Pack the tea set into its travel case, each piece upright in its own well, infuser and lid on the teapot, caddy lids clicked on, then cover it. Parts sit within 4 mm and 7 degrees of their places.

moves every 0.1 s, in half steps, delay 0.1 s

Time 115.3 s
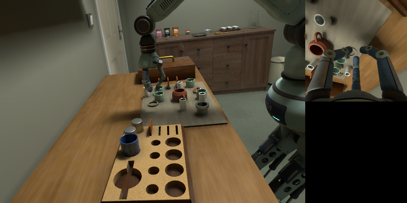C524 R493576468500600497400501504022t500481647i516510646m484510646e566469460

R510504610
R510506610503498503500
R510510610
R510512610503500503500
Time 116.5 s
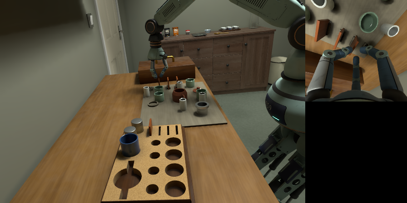C524 R498583528496600500400496502022t500481647i516510646m484510646e565482487

R500500500
hold
hold
R500510500
R500520500
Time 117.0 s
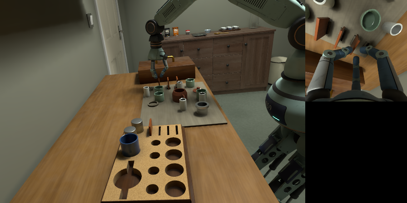C524 R498584528496600500400496502022t500481647i516510646m484510646e565482487

R501524498
R501522498t500505500i497498500m503498500
R500520500
R500516500t500505500i496498500m503498500
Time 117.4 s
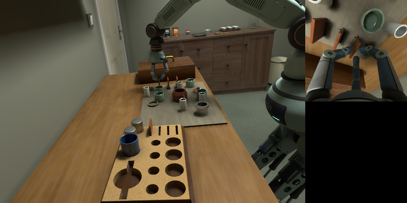C524 R498588528496600500400496502018t500483647i515509646m485509646e564484487

R500510500t500505500i496497500m504498500
Rt500505500i496497500m504498500
Rt500501500i496497500m504498500
Rt500499500i501500500m504497500
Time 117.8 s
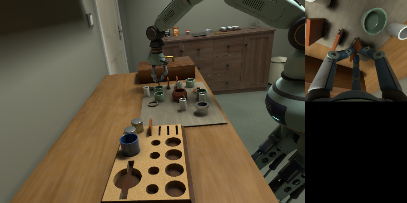C524 R498590528496600500400496502010t500488647i511507647m488508647e563485487

R500498500t500499499m504496499
R500484500m504496499
R500466497t500504498i497497498m502498498
R500446479t500510496i489494495m508495495
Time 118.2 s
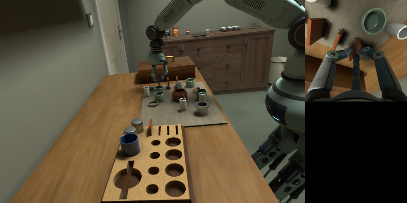C524 R498588528496600500400496502009t500486647i512507647m492505647e564483487

R499434457t500515493i484490491m513492491
R498438431t500516492i485490491m514490490
R498452409i489490492m513489490
R498466399498502499500
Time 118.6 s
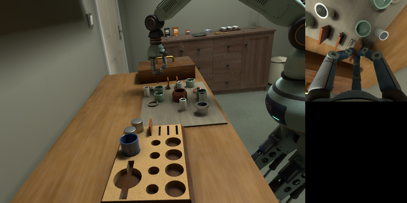C524 R498575517496600501400496502002t500489646i506505645m494505645e568472478

R498474394
R497480391m512489491
R498486394
R496490392499502502500
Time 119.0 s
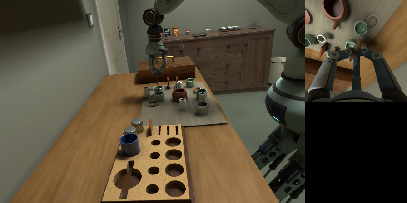C524 R497570493496600500400496503002t500489646i506505645m494505645e571465466

R498494394
R497498391i490489492m511488491
R499500392
R499502392500502500500
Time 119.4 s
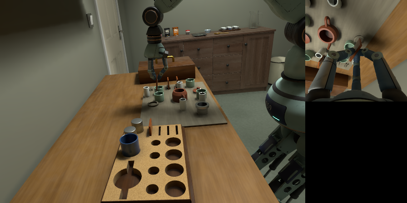C524 R497569470495600501400495504002t500488646i506505645m494505645e573462456

R497504391
R497508391
R499510392497502500500
R499512395i491489492m510487491
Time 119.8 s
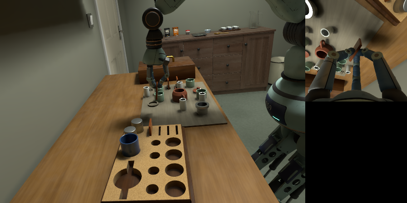C524 R496570446495600501400495505002t500488646i506505645m494505645e572462447

R498516394499500502500
R498520394499500502500
R498522397
R500526409i492489493
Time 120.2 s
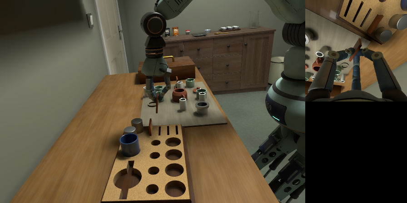C524 R496574423494600501400494506002t500488647i506505645m494505645e570466437

R499528429499502502500
R500528453
R499524476
R501516490
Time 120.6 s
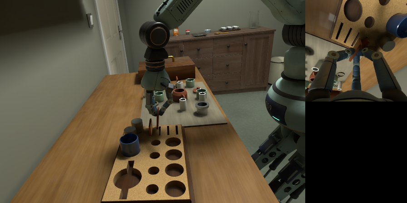C524 R496580409494600501400494507002t500488647i506505645m494505645e567470432

R500504497
Ri493489494m509487492
hold
R499500502498500499500
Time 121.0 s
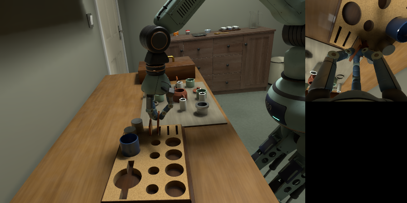C524 R496581409494600501400494507002t500488647i507505645m494504645e567470431

R497500503495498491500t499516491m509486492
R496502505490496484500
R496504505490498484500
R496504505493498489500t499516491i494489494m508486492
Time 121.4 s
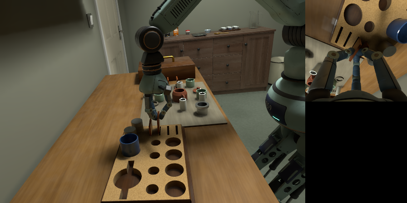C524 R495581409503600495400503505002t500488647i507504645m494504645e564473433

R499506502497498495500
R500508500
R500518500
R500526500
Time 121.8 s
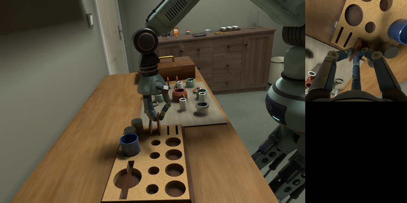C524 R495584409505600493400506504002t500488647i507504645m494504645e562475433

R500526500
R500522500t499517491i495489495
R502512501
hold
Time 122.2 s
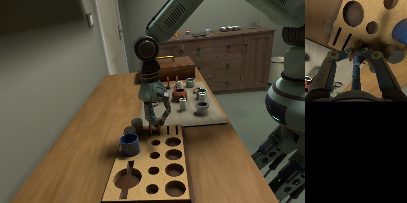C524 R495588409505600493400506504002t500488647i507504645m494504645e561477433

hold
Rt500515492i486492490m514491490
hold
Rt500510495i491495494m508494494
Rt500502498i501499499m499499499
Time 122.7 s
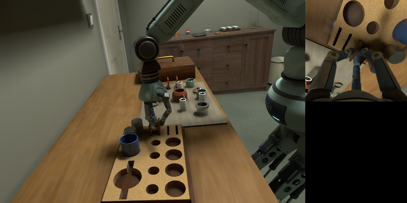C524 R495588409505600493400506504002t500488647i506505645m495505645e561477433

Rt500496500i507503502m492503501
Rt500496500i508503502m491503502
Rt500496500i508503502m491503502
Rt500498500i504502501m495502501
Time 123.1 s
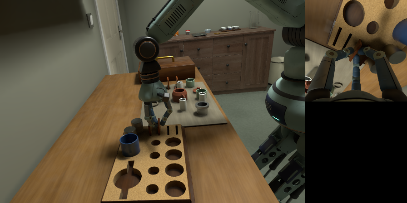C524 R495588409505600493400506504016t500484647i513508646m487508647e561477433

Rm499501500
R500498500
R500486503t500501500
R501472508
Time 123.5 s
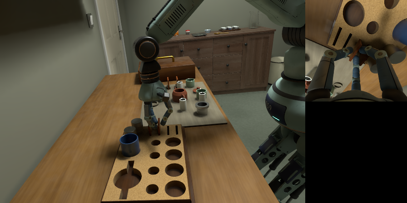C524 R495587410505600493400506504018t500483647i515509647m485509647e561477433

R503462531
R508460556
R510464579502500501500
R511474593t500498500i501501500m499501500
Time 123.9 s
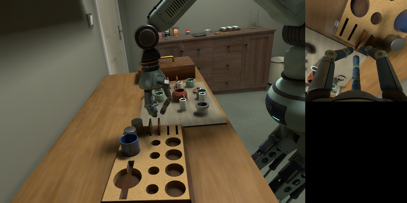C524 R497579421505600494400505504018t500484646i515509647m485509647e565470439

R512482598503500503500
R512486601t500498500
R513490602503498503500m499500500
R513494602
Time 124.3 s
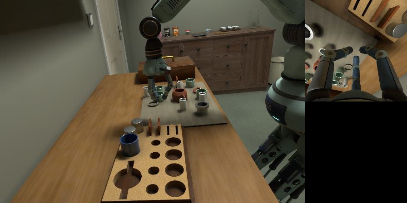C524 R499576443503600495400503504021t500482646i516510647m484509647e569465448

R513496600
R513500602504500501500
R512500604
R512500601503500503500
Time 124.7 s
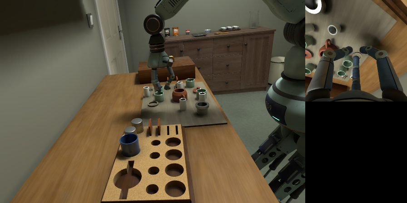C524 R502575465502600496400502503021t500481646i516510647m484509647e571464457

R513504602503498503500
R515506601503498503500
R513506600503500503500
R513506600503500503500
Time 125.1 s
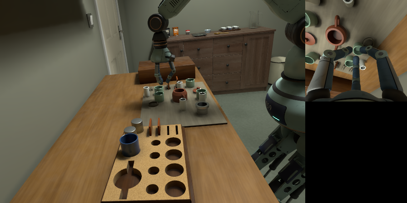C524 R505576487499600497400500503021t500481646i516510647m484509647e572464466

R513510602
R512510601503500503500
R513512600
R513514597503498503500
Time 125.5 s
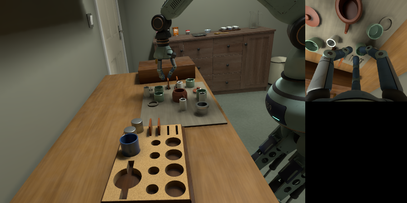C524 R508578509498600498400498502021t500481646i516510647m484509647e572468476

R511516590
R510516576504500501500
R509518555
R506516534502500501500
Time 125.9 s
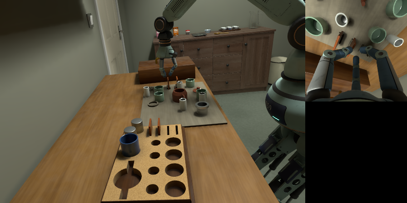C524 R510582526497600500400497502021t500481646i516510647m484509647e571472484

R503510515
hold
hold
hold
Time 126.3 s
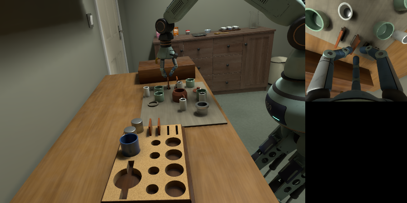C524 R510583528497600500400497502021t500481646i516510647m484509647e571473485

hold
hold
hold
R499510502
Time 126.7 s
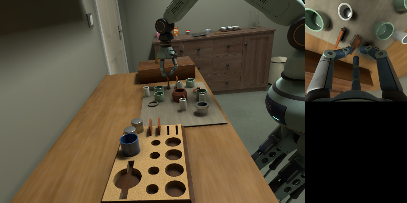C524 R510583528497600500400497502021t500481646i516510647m484509647e571473485

R499520502
R498524499
R498524499t500505500i495497500m505497500
R500522500
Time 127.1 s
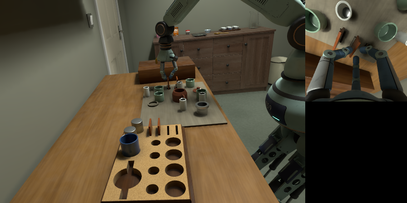C524 R510588528497600500400497502019t500482647i515509647m485509647e569476486

R502518501t500505500i495497500
R500510500t500505500i495497500m505497500
Rt500503500i495497500m505497500
R500500500t500499500i495496500m500500499
